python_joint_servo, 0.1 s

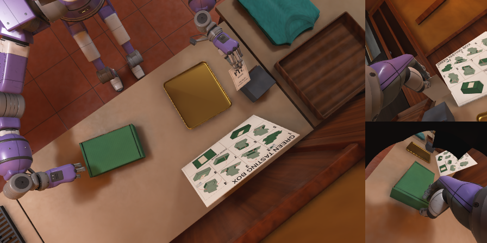R joints 100 46 -44 47 95 -94 -79, 595 -365 137, 0 0 -100, 26 97 0, 28, tips 15 26 124, 23 68 125, 6 68 125, -10 40 66. L joints 26 75 -9 117 -34 -38 105, 582 401 204, 81 13 -58, -57 -9 -82, 0, tips 15 -41 123, 24 -52 125, 6 -53 124, -10 -42 56. Torso joints 333. Base. Camera 789 25 1179, -13 8 -99, 52 85 0
right.servo_j([1.753, 0.809, -0.767, 0.819, 1.665, -1.637, -1.377])
right.gripper.move(0.028)
right.move_thumb(0.015, 0.026, 0.124)
right.move_index(0.023, 0.068, 0.125)
right.move_middle(0.006, 0.068, 0.125)
right.move_ring(-0.010, 0.040, 0.066)
left.servo_j([0.449, 1.310, -0.162, 2.037, -0.587, -0.671, 1.831])
left.gripper.move(0.000)
left.move_thumb(0.015, -0.041, 0.123)
left.move_index(0.024, -0.052, 0.125)
left.move_middle(0.006, -0.053, 0.124)
left.move_ring(-0.010, -0.042, 0.056)
torso.move(0.333)
base.move(0.000, 0.000, 0.000)

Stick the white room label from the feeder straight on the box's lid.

right.move_thumb(0.015, 0.025, 0.124)
right.move_ring(-0.010, 0.040, 0.065)
left.servo_j([0.600, 1.209, -0.298, 2.126, -0.522, -0.745, 1.646])
left.move_thumb(0.015, -0.048, 0.121)
left.move_index(0.023, -0.047, 0.123)
left.move_middle(0.006, -0.050, 0.123)
left.move_ring(-0.010, -0.043, 0.055)
